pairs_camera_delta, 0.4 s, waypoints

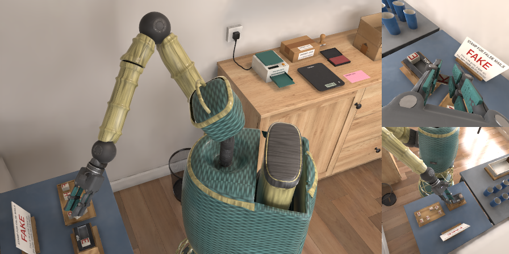R -413 291 1390, -45 89 2, -80 -42 44, 27. Camera 1324, 1 -72 -69

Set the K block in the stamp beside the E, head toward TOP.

position x=+14 y=+15 z=-27 rotation rx=+3.8 ry=-17.4 rz=-19.2 grip=-27
